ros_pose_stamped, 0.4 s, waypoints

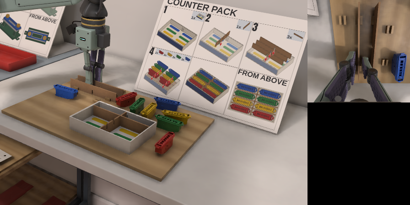R 803 33 862, 0 0 -100, -100 7 0, 14. Camera 44 -477 1236, 83 34 -43, 42 -90 10
pose: {position: {x: 0.8030, y: 0.0329, z: 0.8622}, orientation: {x: 0.683, y: -0.731, z: 0.000, w: 0.001}}
gripper: {position: 0.0140}

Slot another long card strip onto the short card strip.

pose: {position: {x: 0.8032, y: 0.0319, z: 0.8623}, orientation: {x: 0.683, y: -0.731, z: 0.000, w: 0.000}}
gripper: {position: 0.0000}
